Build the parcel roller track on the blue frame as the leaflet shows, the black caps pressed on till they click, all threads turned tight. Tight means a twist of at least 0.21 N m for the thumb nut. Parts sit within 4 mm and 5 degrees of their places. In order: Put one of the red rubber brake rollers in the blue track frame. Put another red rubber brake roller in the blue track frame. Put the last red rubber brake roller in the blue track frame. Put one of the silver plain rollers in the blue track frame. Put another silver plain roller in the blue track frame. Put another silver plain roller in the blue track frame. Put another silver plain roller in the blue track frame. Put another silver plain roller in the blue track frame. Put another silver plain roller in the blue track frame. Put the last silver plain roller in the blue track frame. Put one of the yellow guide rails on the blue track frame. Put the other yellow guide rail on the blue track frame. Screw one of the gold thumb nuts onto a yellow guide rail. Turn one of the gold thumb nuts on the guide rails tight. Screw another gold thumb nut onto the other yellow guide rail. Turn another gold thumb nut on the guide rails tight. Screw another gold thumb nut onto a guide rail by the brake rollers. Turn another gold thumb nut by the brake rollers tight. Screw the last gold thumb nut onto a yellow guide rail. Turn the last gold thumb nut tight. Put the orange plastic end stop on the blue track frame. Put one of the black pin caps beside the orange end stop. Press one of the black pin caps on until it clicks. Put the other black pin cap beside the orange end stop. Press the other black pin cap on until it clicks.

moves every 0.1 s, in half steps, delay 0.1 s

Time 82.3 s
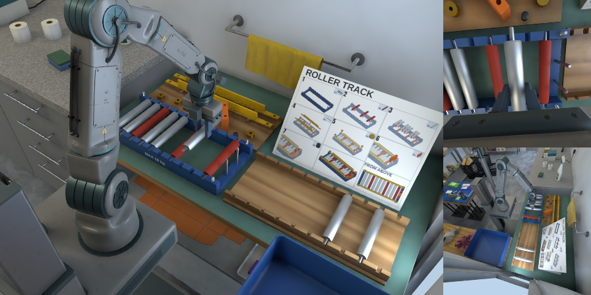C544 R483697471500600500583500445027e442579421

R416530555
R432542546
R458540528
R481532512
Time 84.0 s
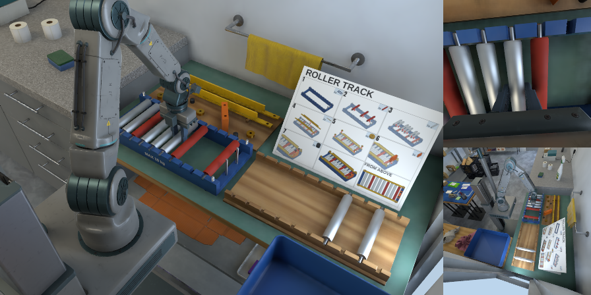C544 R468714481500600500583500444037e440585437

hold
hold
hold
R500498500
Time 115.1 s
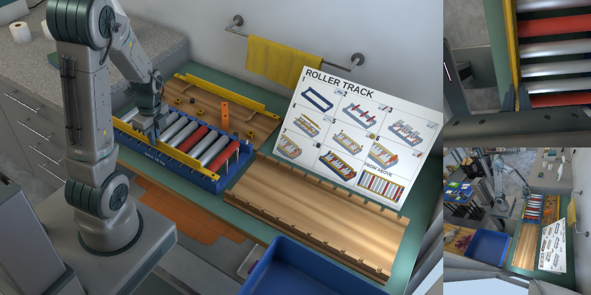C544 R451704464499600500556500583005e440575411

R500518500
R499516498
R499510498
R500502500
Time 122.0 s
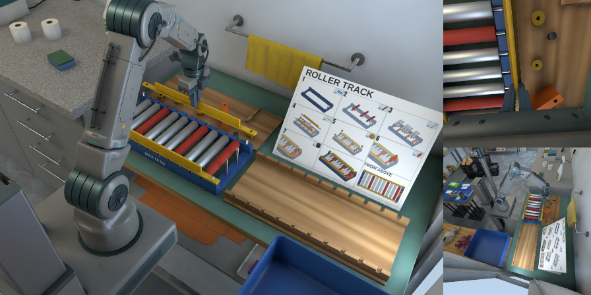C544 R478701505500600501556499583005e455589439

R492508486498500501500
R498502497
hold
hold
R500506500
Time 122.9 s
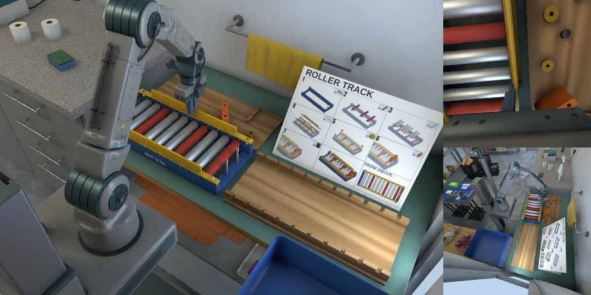C544 R477706504500600500556500583005e455590440

R500516500
R499508498
R499502498
hold
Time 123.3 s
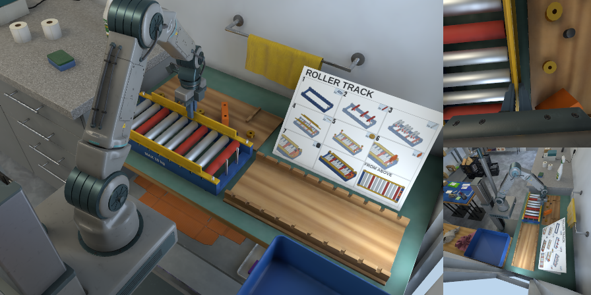C544 R477708503500600500556500583005e456591441

hold
R501500502500500500510
hold
hold
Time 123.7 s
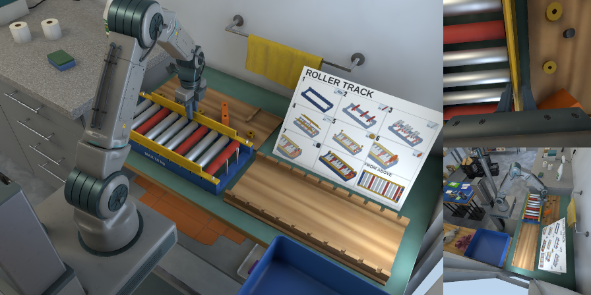C544 R477708504499600500556500583015e456591441

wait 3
R499488498
R500474500
R498450507
R494434515500500500524
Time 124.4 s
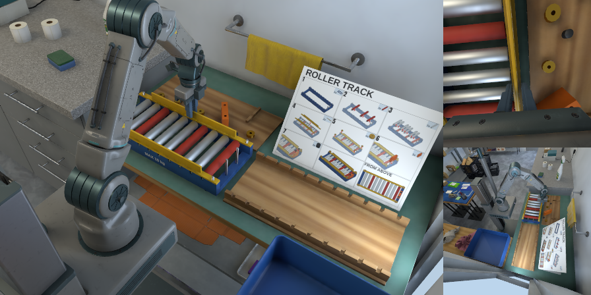C544 R477705504500600500556500583015e455590439

R484426535
R476432557500498500500
R468454576500484500500
R463478582500468500500
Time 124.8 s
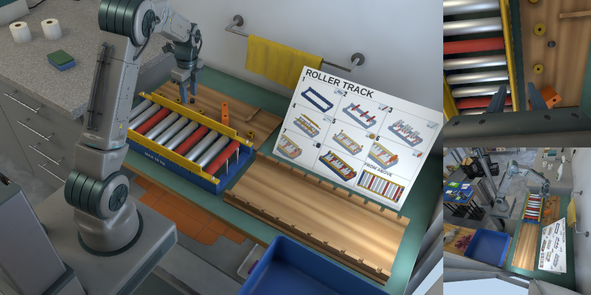C544 R473690513500600500554500584039e452589440

R464496581500440500500
R468510576500418500500
R472528568500408500500
R475546560500406500500
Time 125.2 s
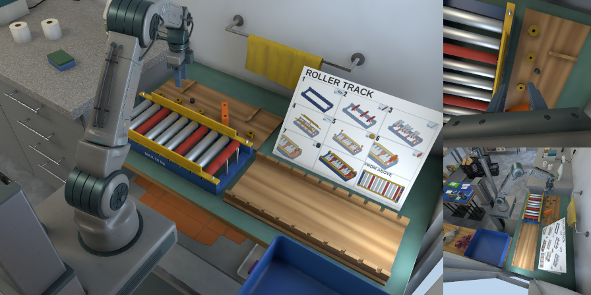C544 R465690529500600500510500599039e455598451

R480564546500404500500
R487572533502406499500
R492574519503410500500
R496570511501420502500
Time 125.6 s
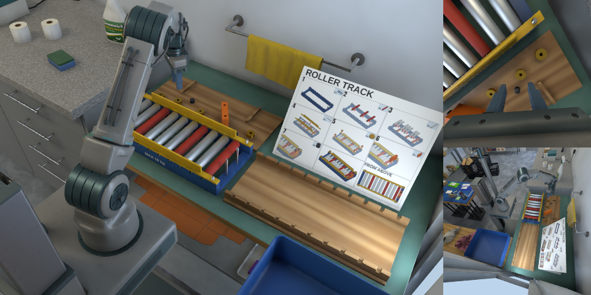C544 R462702537500600499452501588039e458607458

R498556504500440500500
R500536503502462499500
R500516500
R499506498501496502500
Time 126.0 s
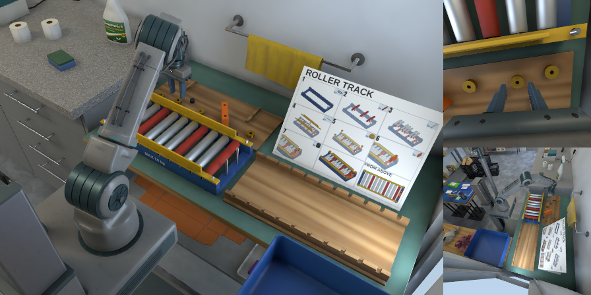C544 R461714539500600499418501557039e463614462

hold
R500498500500500500500
R500500500
R500506500
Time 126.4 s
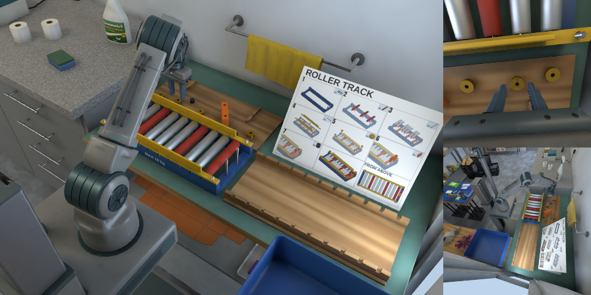C544 R461714539500600500417500556039e463614462

R500516500
R500524500e495510509
R500530500
R499528498
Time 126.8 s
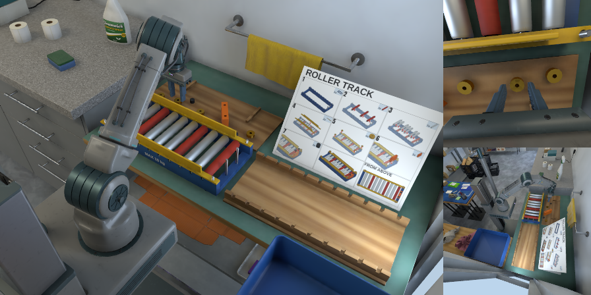C544 R461717539500600499417500556039e463615463

R502520499
hold
hold
R500500500500500500460
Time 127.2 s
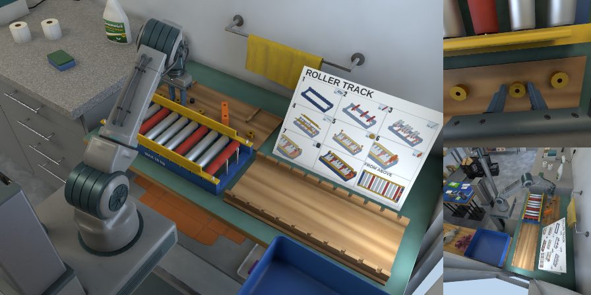C544 R461721539500600499417500556039e463617464

hold
hold
hold
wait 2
R500490500500498500500
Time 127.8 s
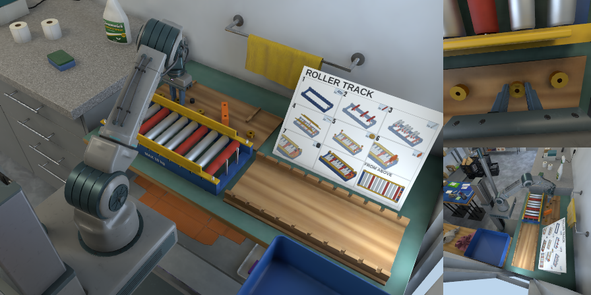C544 R461721539500600499417500556029e463617464

R500476500500496500500
R497454500500488500500
R493438498500480500500
R482426496500472500500
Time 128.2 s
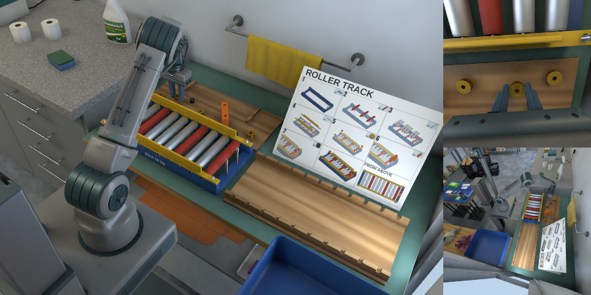C544 R461713539500600500413500550029e463613461

R466422496500468500500
R447434493500466500500
R431454490500464500500
R417476488500464500500
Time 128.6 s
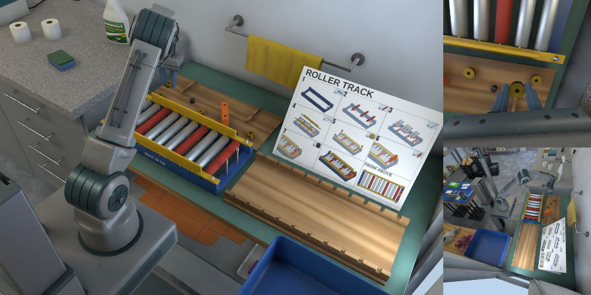C544 R450700537500600500404500527029e460606457

R413494489498466501500
R419510490498468501500
R430518491500472500500
R455522494500480500500
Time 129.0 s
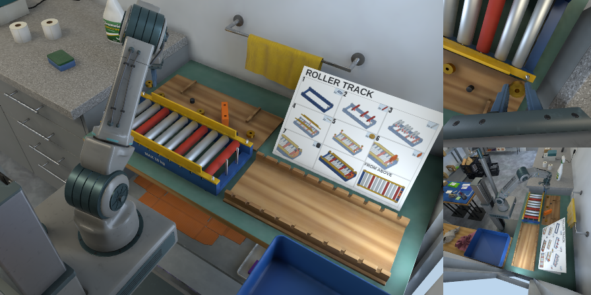C544 R434701535500600499400501504029e454605458

R476520496500488500500
R494514499
hold
hold
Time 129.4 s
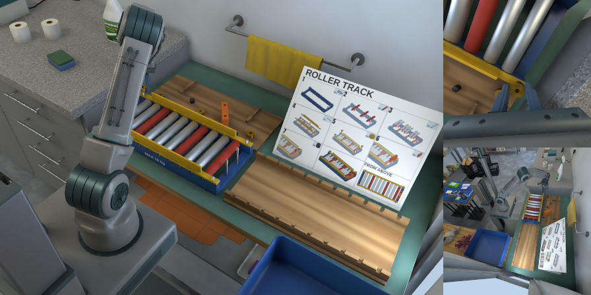C544 R431704534501600499400501499029e453606459

R500504500
R500508500
R500514500
R500516500
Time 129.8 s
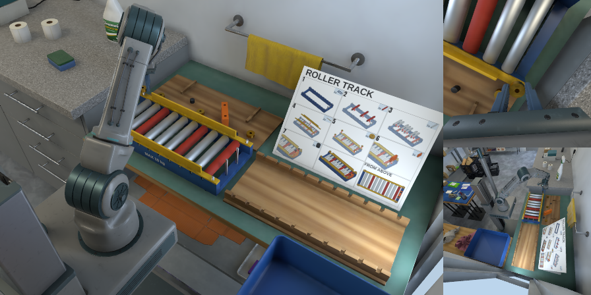C544 R431705534501600499400501499029e454607460

R500512500
hold
hold
R500500500500548500500
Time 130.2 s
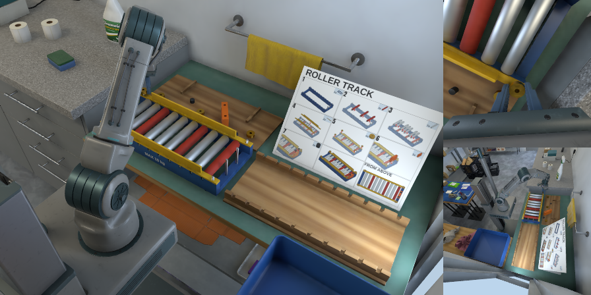C544 R431707534501600499400501499028e454608460

R500502500500596500500
R500502500500618500500
R500502500500620500500
R500502500500620500500
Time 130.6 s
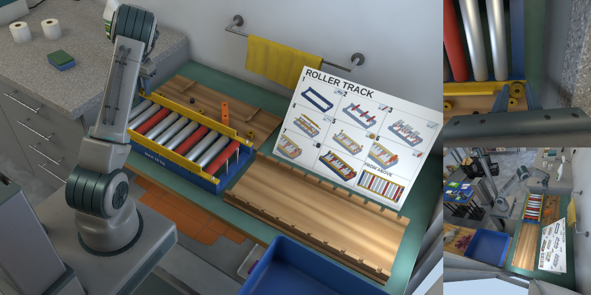C544 R431707534500600499427500568028e447605460

R500502500500620500500e459490499
R500502500500620500500
R502502499500620500500
R502502499500620500500
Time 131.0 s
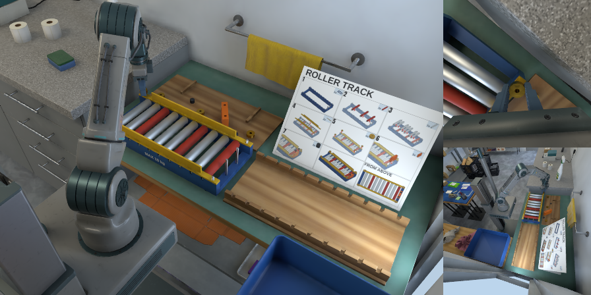C544 R431707534500600500504500600028e439603459

R502502499500620500500
R502502499500620500500
R502502499500620500500
R502502499500620500500
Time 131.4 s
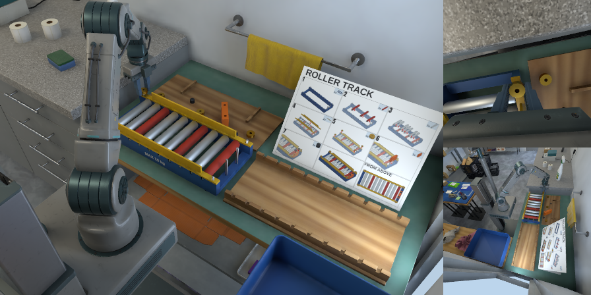C544 R431707535500600501579500561028e432603459

R502502499498620501500
R502502499498620501500e457504503
R502502499498620501500
R500502497499622498500
